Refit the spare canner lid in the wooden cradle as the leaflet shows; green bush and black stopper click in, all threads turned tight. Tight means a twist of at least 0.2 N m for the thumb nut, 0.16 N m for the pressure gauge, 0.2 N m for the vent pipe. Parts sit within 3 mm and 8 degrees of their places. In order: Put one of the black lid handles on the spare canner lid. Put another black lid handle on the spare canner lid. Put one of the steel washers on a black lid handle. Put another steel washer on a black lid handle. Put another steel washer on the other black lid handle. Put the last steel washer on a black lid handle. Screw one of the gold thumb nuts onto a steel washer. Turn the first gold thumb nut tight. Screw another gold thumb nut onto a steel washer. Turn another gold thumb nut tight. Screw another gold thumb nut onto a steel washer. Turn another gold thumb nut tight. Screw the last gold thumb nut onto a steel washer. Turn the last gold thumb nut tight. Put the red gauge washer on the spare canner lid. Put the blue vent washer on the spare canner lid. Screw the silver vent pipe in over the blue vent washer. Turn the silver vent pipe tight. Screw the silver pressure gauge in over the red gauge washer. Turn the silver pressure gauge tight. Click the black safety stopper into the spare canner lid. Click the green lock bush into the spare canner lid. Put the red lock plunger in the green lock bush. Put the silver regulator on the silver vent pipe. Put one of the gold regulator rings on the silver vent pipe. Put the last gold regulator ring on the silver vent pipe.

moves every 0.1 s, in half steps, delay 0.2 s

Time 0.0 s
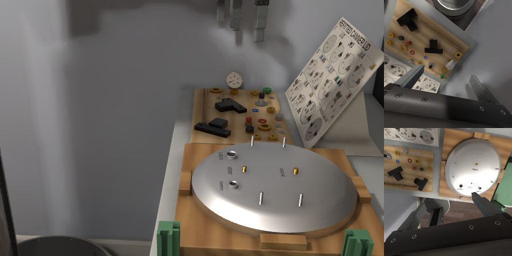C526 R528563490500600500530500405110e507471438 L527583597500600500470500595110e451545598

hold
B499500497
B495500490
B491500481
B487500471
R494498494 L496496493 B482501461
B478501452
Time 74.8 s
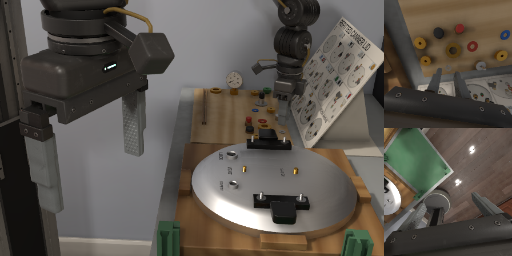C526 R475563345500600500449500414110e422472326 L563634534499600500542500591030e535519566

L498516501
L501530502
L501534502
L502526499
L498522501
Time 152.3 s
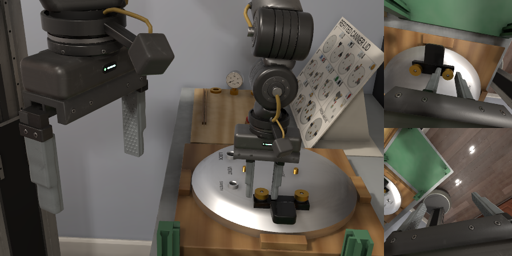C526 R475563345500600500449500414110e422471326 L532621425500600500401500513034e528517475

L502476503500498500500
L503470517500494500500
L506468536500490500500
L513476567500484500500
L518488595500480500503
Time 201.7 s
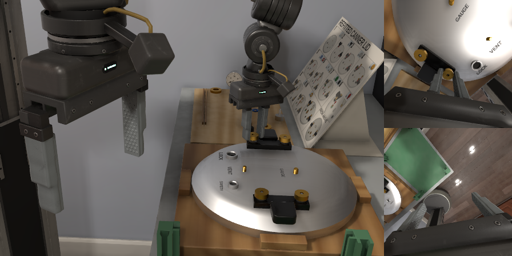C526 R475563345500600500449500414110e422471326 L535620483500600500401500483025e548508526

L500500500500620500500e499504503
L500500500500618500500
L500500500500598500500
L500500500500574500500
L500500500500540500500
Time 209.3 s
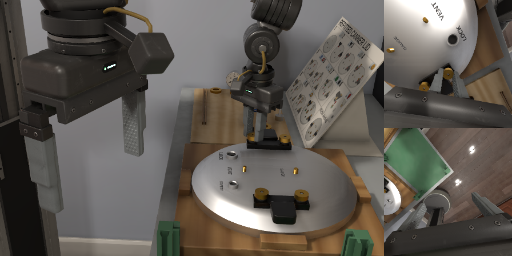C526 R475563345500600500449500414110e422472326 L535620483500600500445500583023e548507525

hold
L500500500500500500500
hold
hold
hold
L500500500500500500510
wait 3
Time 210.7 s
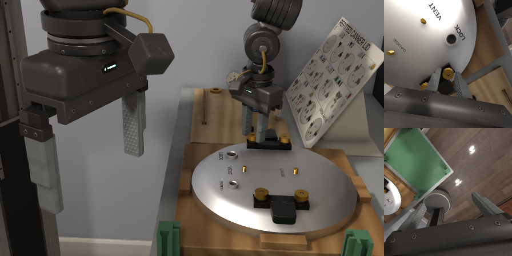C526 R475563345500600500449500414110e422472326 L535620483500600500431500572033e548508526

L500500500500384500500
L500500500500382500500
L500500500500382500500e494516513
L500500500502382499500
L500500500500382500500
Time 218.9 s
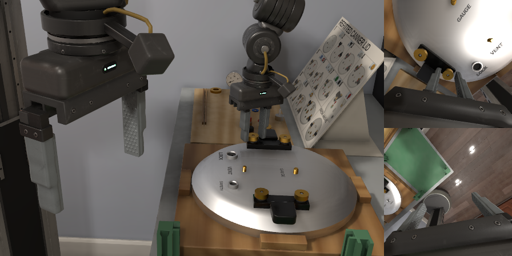C526 R475563345500600500449500414110e422472326 L535620483500600500418500443034e545516533

L500500500500380500500
L500500500500378500500
L500500500500378500500e491518508
L500500500500378500500
L500500500501380502500
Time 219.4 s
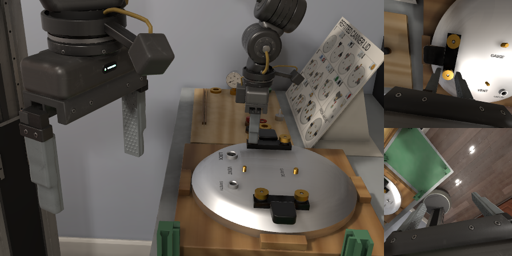C526 R475563345500600500449500414110e422472326 L535621483500600499507499400034e542522536

L500500500501380502500
L500500500500380500500
L500500500502378499500e490518506
L498500501500380500500
L500500500500382500500
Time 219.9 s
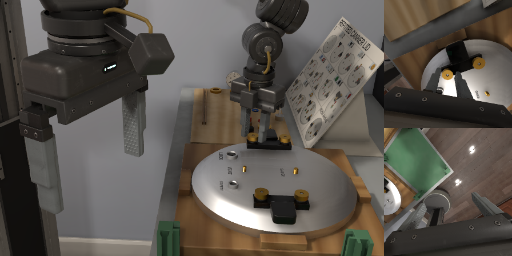C526 R475563345500600500449500414110e422472326 L535621483500600500590500456034e540527539

L498500501500398500500
L500500500500422500480
L499500498500454500500
L499500498500480500500
hold
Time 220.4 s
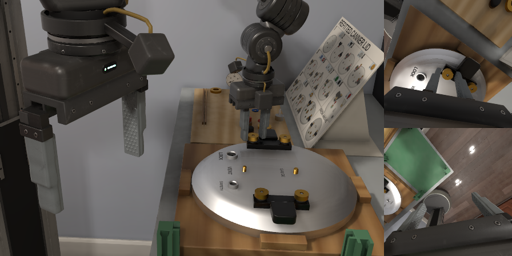C526 R475563345500600500449500414110e422472326 L535621483500600500592500538034e537531540

L500500500500502500500
L500500500500520500500
L500500500500542500500e509488495
L500500500500574500500
L500500500500600500500
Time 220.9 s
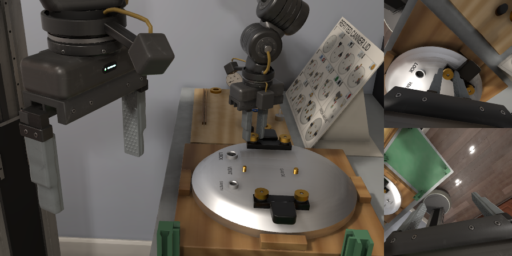C526 R475563345500600500449500414110e422472326 L535621483500600500594500535025e538530540

L500500500500616500500
L500500500500620500500
L500500500500620500500e513478490
L500500500500622500500
L500500500500622500500
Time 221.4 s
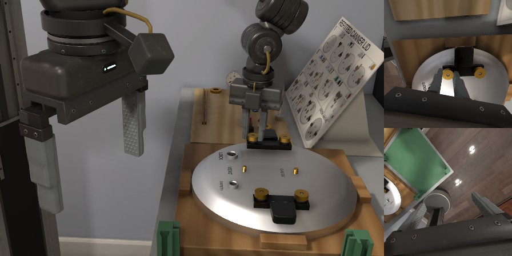C526 R475563345500600500449500414110e422472326 L535621483500600500586500449025e540525538

L500500500500622500500
L500500500500622500500
L500500500500622500500e513476487
L500500500500620500500
L500500500500620500500
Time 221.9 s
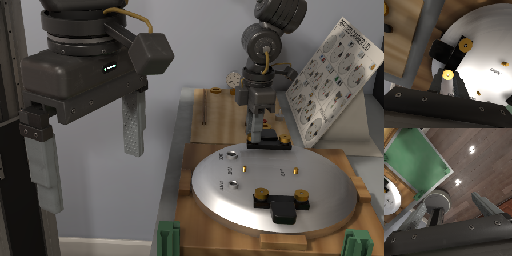C526 R475563345500600500449500414110e422472326 L535621483500600500488500401025e543520535

L500500500500620500500
L500500500500620500500e510476485
L500500500500620500500
L500500500500620500500
L500500500500622500500
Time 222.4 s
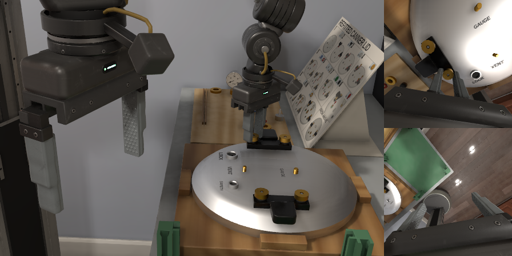C526 R475563345500600500449500414110e422471326 L535621483500600500409500459025e546515531

L500500500500620500500
L500500500500486500500
hold
hold
hold
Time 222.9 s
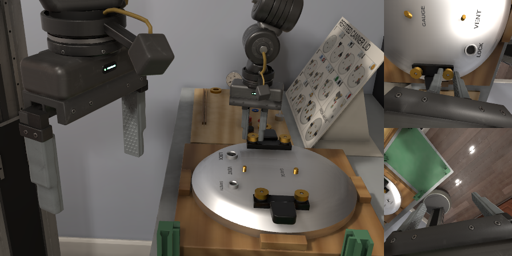C526 R475563345500600500449500414110e422472326 L535621483500600500400500495024e546514530

hold
L500500500500514500500
L500500500500526500500
L500500500500536500500
L500500500500538500500
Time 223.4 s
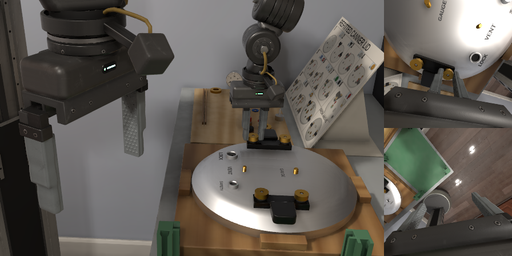C526 R475563345500600500449500414110e422472326 L535621483500600500400500500023e546513530

L501500502500538500500
L501500502500538500500
L500500500500538500500e504488488
L500500500500536500500
L500500500500524500500
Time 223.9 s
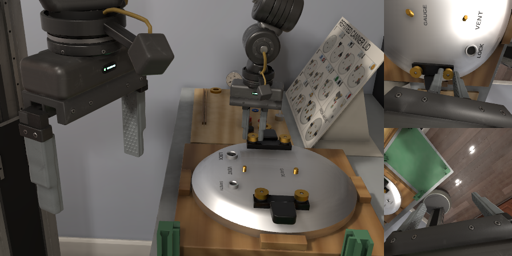C526 R475563345500600500449500414110e422472326 L535621483500600500404500529024e547512529

hold
hold
L500500500500502500510
hold
hold
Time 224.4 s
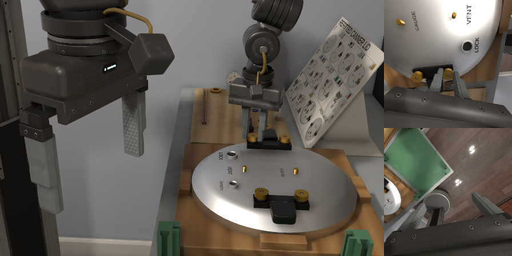C526 R475563345500600500449500414110e422472326 L535621483500600500408500538025e547511528

hold
L500498500
L500486500
L499474503500496500500
L503470512500490500500
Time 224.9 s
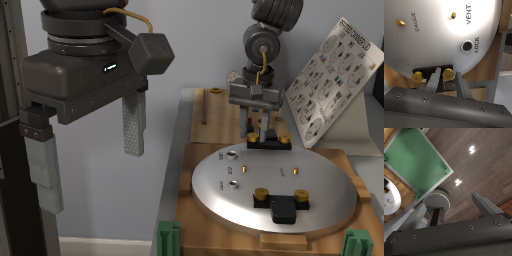C526 R475563345500600500449500414110e422472326 L535620483500600500408500539035e547510528

L506478529500484500503
L512490554500476500500
L517504578500472500500
L524516605500476500500
L529522621500484500500
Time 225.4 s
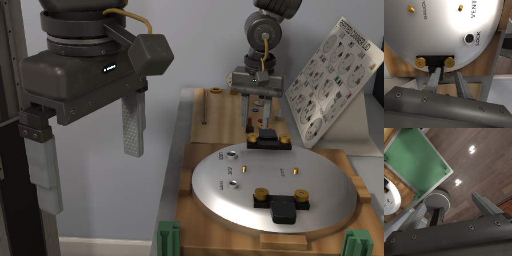C526 R475563345500600500449500414110e422472326 L538616495500600500403500522038e548507539

L531526631500490500500
L532526633
L531524631e468486590
L531524631e468486578
L530526627e467492569
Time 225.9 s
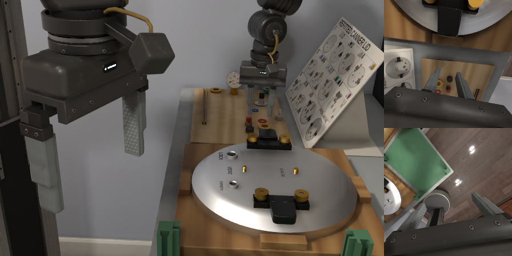C526 R475563345500600500449500414110e422472326 L546622527500600500401500516038e541505564

L528528619e462506565
L522534599e469514545
L517536574
L509534539
L504528514
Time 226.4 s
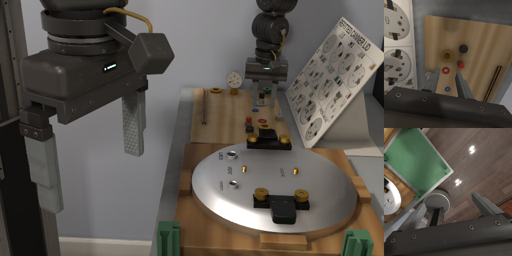C526 R475563346500600500449500414110e422471326 L551630550500600500401500517038e534506577

hold
L500506500
hold
hold
hold
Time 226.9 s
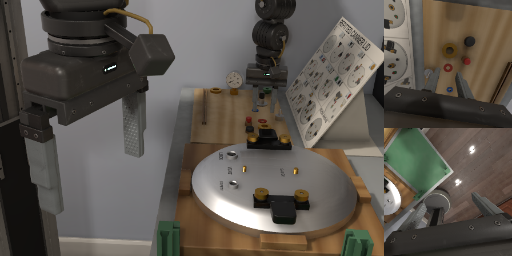C526 R475563345500600500449500414110e422472326 L552633552500600500401500516038e534509576

hold
hold
L499514498
L500530500
L500534500
L500528500
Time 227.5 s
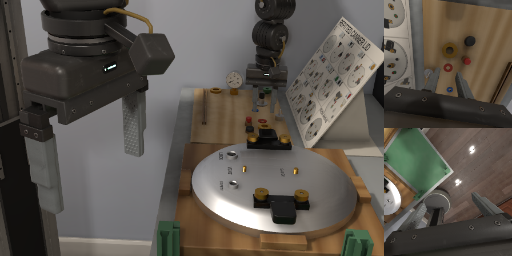C526 R475563345500600500449500414110e422472326 L552636552500600500401500516038e534511574

L500522500
L498518501
hold
hold
L500502500500500500497
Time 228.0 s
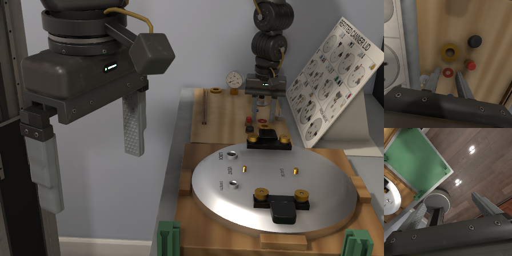C526 R475563345500600500449500414110e422472326 L552641552500600500401500516038e534515572

L500502500500500500496
hold
L500500500500500500497
hold
L500502500500500500497
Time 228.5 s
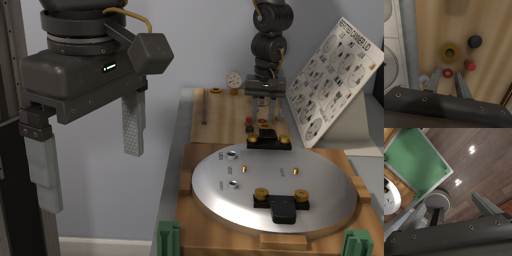C526 R475563345500600500449500414110e422472326 L552641552500600500401500516031e534515572

hold
L500500500500500500497
hold
L501502502500500500497
hold
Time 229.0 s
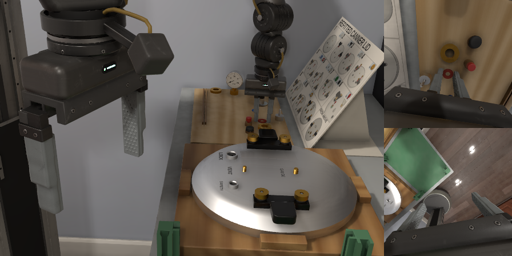C526 R475563345500600500449500414110e422472326 L552641552500600500401500516025e534515572

hold
hold
hold
L500488500500500500490
L499476498500500500490
L501462486
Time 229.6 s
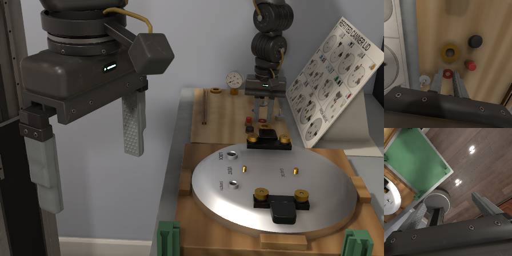C526 R475563345500600500449500414110e422472326 L552641552500600500401500516023e534515572

L500456465
L502454438
L503456412
L502454389
L502452377
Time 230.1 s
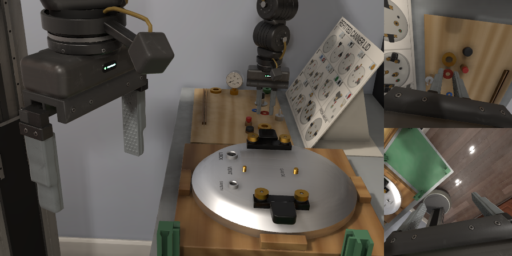C526 R475563345500600500449500414110e422472326 L552629538500600500401501516023e536509572

L503450370
L503450370e540486412
L502452372e538486404
L502454368e531492401
L502458368e526496396
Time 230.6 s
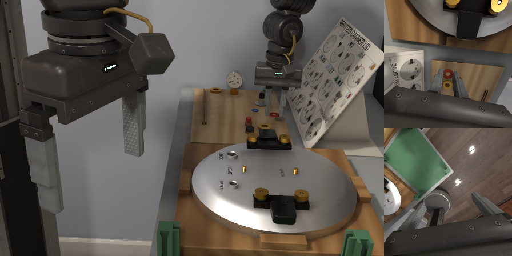C526 R475563345500600500449500414110e422472326 L553618510500600500401500516023e545506554

L503462367
L504466364
L502472365
L503484370
L502498377
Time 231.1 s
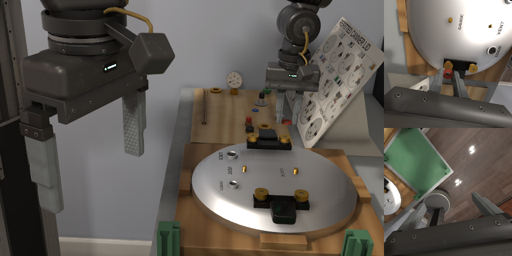C526 R475563345500600500449500414110e422472326 L553609473500600500401500516023e549505526

L501514401
L501524425
L501526460
L501522486
L500514500
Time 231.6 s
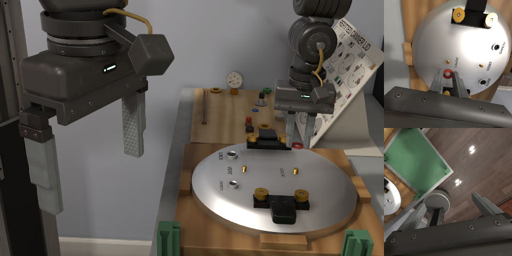C526 R475563345500600500449500414110e422472326 L553612454500600500401500516023e545509504

L499506503
hold
L500500500
hold
hold
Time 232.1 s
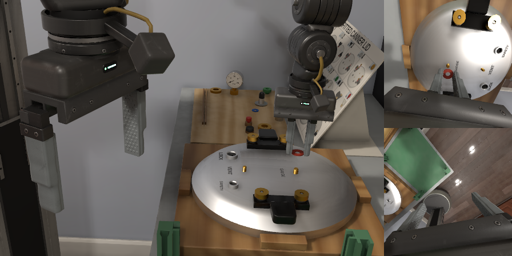C526 R475563345500600500449500414110e422472326 L553614454500600500401500516023e544510503

hold
L501516497
L500532493
L499540494
L500534496
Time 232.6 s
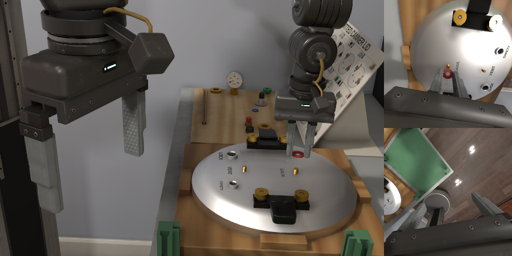C526 R475563345500600500449500414110e422472326 L553618453500600500401500516023e543512502

L500520500500500500500
hold
hold
hold
hold
